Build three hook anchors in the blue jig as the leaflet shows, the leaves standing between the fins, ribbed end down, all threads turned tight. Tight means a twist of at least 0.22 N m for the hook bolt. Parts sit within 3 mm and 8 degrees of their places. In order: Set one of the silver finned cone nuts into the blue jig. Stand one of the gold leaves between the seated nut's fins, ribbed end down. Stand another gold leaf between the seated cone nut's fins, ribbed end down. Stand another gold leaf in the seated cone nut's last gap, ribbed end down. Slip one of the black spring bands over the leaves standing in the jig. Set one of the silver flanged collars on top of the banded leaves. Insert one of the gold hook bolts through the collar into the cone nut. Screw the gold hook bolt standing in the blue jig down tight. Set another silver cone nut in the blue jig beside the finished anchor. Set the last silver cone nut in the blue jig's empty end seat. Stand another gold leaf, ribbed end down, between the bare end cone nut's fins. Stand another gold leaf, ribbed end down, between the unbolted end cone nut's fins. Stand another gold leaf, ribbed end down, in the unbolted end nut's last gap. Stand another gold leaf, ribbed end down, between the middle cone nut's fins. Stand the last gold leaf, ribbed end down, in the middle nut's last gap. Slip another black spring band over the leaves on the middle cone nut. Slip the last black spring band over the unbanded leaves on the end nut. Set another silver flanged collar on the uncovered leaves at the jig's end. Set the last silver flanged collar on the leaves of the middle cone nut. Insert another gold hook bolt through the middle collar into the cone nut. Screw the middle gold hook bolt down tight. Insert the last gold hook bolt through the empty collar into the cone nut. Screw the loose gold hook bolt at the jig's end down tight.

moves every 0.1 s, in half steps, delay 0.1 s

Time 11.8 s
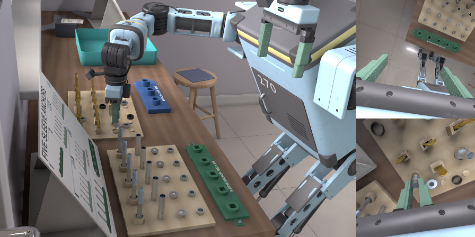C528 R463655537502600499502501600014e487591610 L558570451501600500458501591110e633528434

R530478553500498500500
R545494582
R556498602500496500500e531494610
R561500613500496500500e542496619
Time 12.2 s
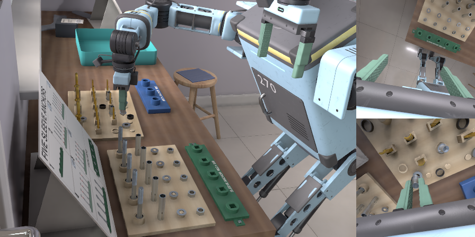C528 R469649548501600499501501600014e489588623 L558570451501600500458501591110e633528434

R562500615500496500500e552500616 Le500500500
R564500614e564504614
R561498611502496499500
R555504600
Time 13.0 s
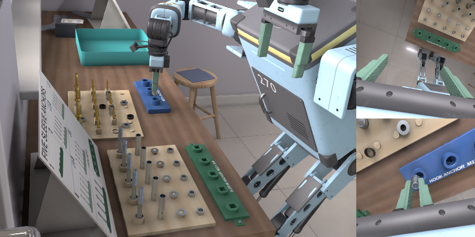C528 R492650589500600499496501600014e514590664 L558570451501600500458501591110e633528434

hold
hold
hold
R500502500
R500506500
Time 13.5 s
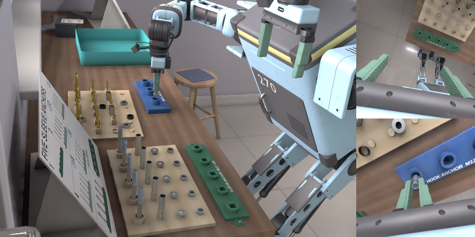C528 R493651591500600499496501600014e515591665 L558570451501600500458501591110e633528434

R500508500502502499500
R500510500
R500510500
R500510500
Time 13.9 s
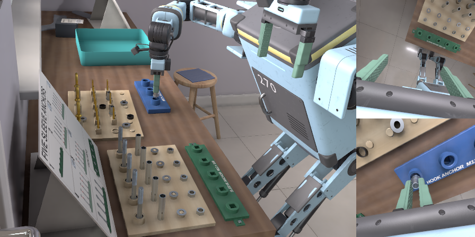C528 R493653591500600500497500600014e515591664 L558570451501600500458501591110e633528434

R499510498
R499512498
R500512500
R501512502
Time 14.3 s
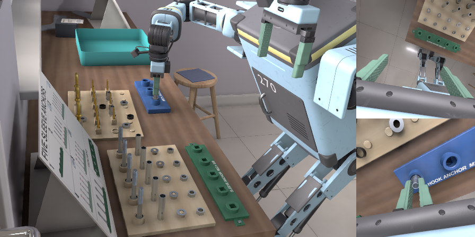C528 R492655591500600500497500600014e514592664 L558570451501600500458501591110e633528434

R502512499
R500512500
R500512500
R500512500
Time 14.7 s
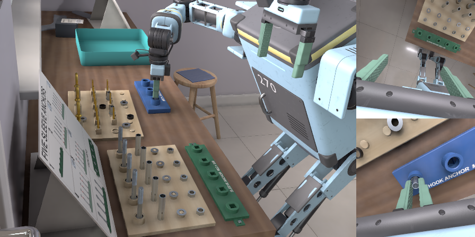C528 R492658591500600500497500600014e514592664 L558570451501600500458501591110e633528434

R500508500
hold
R500504500
hold
hold
R500500500
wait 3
R500500500500500500511
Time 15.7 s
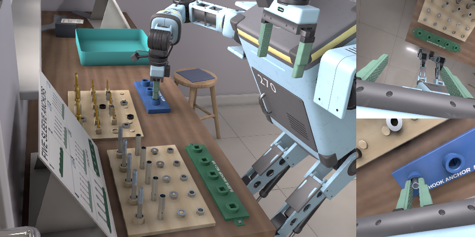C528 R492659591500600500497500600014e514593664 L558570451501600500458501591110e633528434

hold
hold
hold
R500494500500500500507
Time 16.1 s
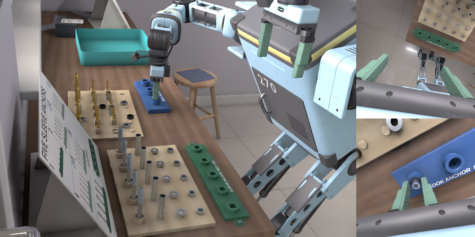C528 R492659591500600500497500600025e514593664 L558570451501600500458501591110e633528434

R500482500500502500500
R496462495500508500500
R488436487500522500500
R476426478500542500500
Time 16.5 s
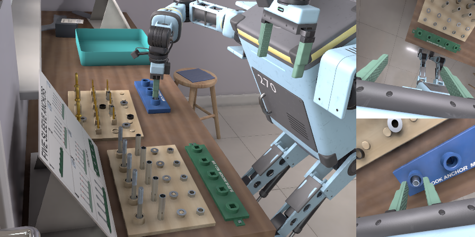C528 R492655591500600500500500600032e514592664 L558570451501600500458501591110e633528434

R464446467500566500500
R453472458500582500500e459484458
R447490452500592500500e458486453
R446498450499596503500e458488446
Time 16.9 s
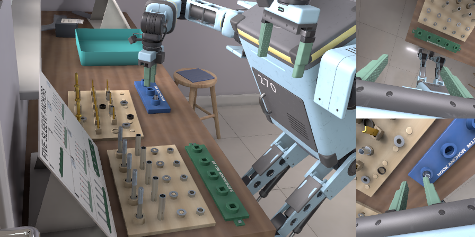C528 R485643584501600500542500591032e508588658 L558570451501600500458501591110e633528434

R446502450499596503500
R447500452501596502500
R447500452500596500500
R446502450498596501500
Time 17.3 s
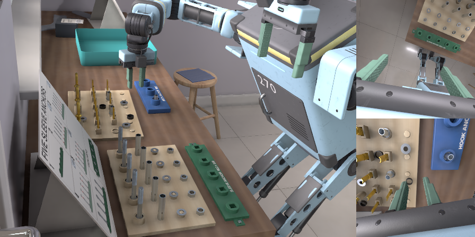C528 R474643573500600500591500541032e499587646 L558570451501600500458501591110e633529434

R446500450499596503500e470496440
R448500449501598502500e475488441
R449500451501598502500 Le500498500
R447502452501596502500
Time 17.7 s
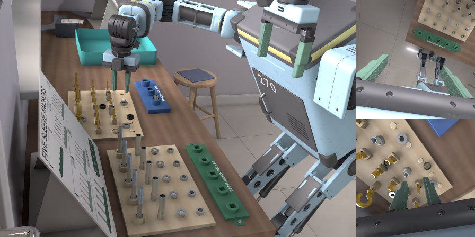C528 R462643562500600500596500470032e493586633 L558570451501600500458501591110e633528434

R447502452501596502500e482498437
R449496453499592503500e484490436 Le500500500
R457502459499580503500
R467506471501560502500
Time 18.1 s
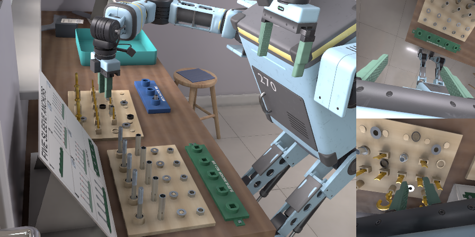C528 R451643552500600500554500416032e489585619 L558570451501600499458501591110e633528434

R477506480501538502500
R489514493500518500500
R497508499500506500500
R500502500
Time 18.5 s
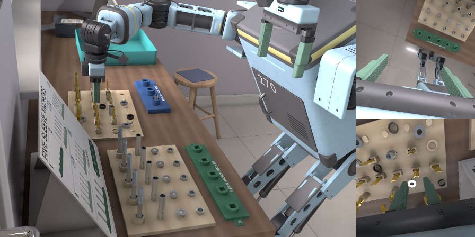C528 R446645547500600501524500403032e487586612 L558570451501600500458501591110e633528434

hold
hold
R502508499498500501500
R504516499496500501500
R504530499
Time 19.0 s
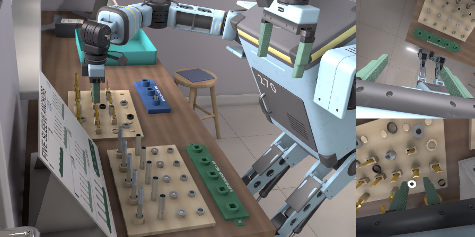C528 R446646547500600500524500403032e487587612 L558570451501600500458501591110e633528434

R502536499
R500532500
R500522500
R500512500
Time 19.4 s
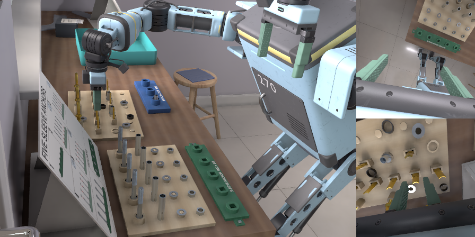C528 R447652547500600499524499403032e487590613 L558570451501600500458501591110e633528434

R500506500500500500468
hold
hold
hold
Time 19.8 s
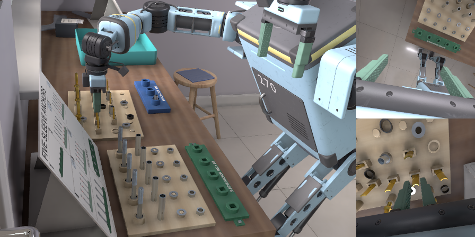C528 R447654547500600499524499403015e487591613 L558570451501600500458501591110e633528434

R500498500
R500486500
R500470500
R500446500
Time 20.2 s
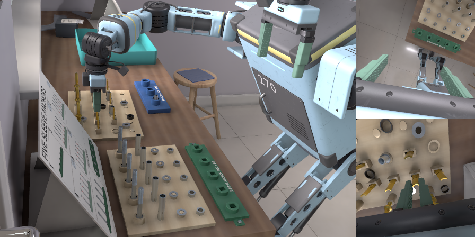C528 R447653547500600499524499403014e487590613 L558570451501600500458501591110e633528434

R501430504500496500500
R513432515500486500500
R529448531500470500500
R551470553500448500500
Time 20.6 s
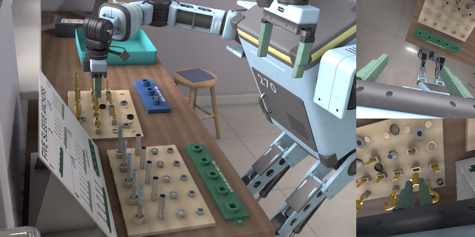C528 R448640548499600499528499404014e488585615 L558570451501600500458501591110e633528434

R569490572501430497500e525492593
R581498588501418497500e538498605
R587500594501410497500e546506609
R589500595501406497500e556510608
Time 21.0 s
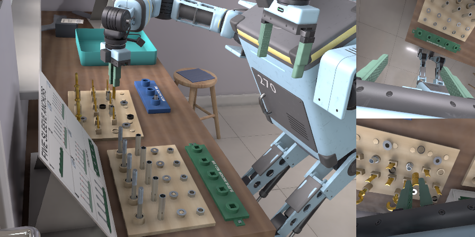C528 R461636563499600499569500428014e493583634 L558570451501600500458500591110e633528434

R591502595501406497500e565514603
R589500593499410498500e571516597
R583504589501414497500e577516589
R569514572502430499500
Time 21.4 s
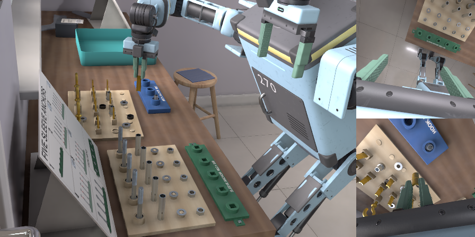C528 R480636583500600499599500488014e507586656 L558570451501600500458501591110e633528434

R550526551502448499500
R528530529501470497500
R512526511499488498500
R503516503
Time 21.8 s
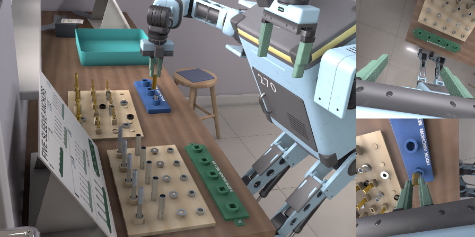C528 R491641595500600500596500527014e518589667 L558570451501600500458501591110e633528434

R501506502
hold
hold
hold
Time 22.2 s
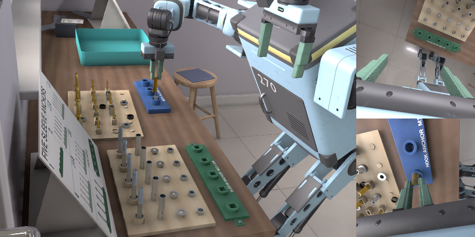C528 R491643595500600499596500528014e519590668 L558570451501600500458501591110e633528434

R501502496
R502504493
R503506491
R503506491
R504506492
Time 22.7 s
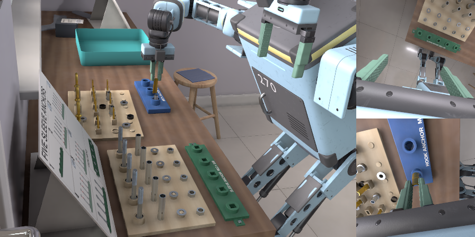C528 R492643594500600499596500528014e518590667 L558570451501600500458501591110e633528434

R504506492501498502500
R503508495
R501510496500500500500
R499512498
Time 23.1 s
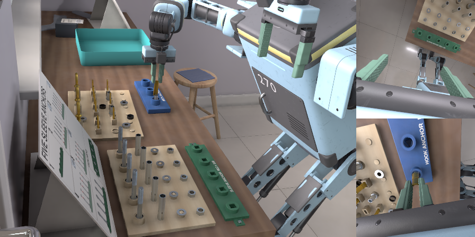C528 R492645593500600500596500529014e517590666 L558570451501600500458501591110e633528434

R500512500
R500510500
R500510500
R500510500
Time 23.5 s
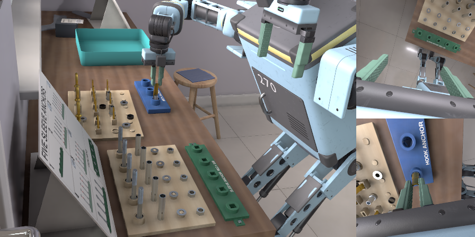C528 R492647592500600499596500529014e516590666 L558570451501600500458501591110e633528434

R500510500
R500506500
hold
hold
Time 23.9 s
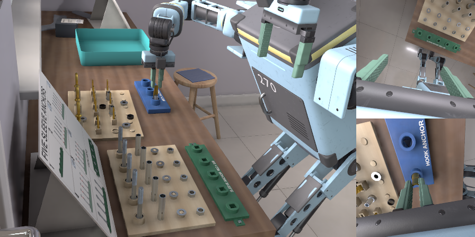C528 R492649592500600500596500529014e516591666 L558570451501600500458501591110e633528434

R500500500500500500511
hold
hold
hold
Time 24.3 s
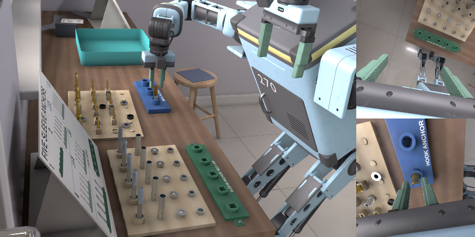C528 R492649592500600500596500529025e516591666 L558570451501600500458501591110e633528434

R500494500500500500507
R499478498
R493468492500492500500
R482470476500476500500
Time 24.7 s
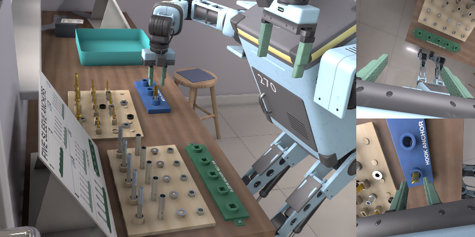C528 R492646592500600499596500529032e516590666 L558570451501600500458501591110e633528434

R465480457500454500500
R448492435500432500500e438482436
R435500420502414499500
R427498410501406502500
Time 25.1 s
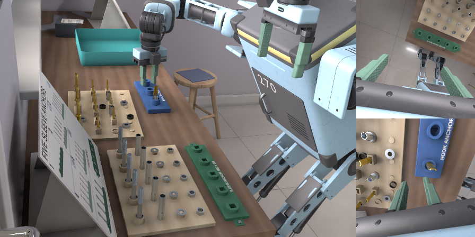C528 R484643581500600500577500564032e508588658 L558570451501600500458501591110e633528434

R426500406500402500500
R426502406500402500500
R430502413500408500500
R440502425500420500500e469494417
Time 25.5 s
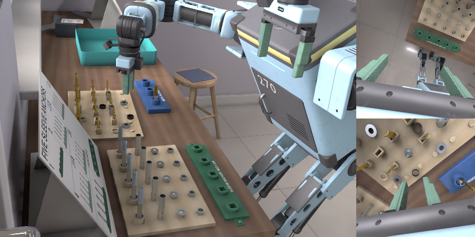C528 R468643561501600500516500599032e494587637 L558570451501600500458501591110e633529434

R454504443499438503500e479494435
R473510467499462503500e487506460
R488516487500482500500e495512483
R494506496
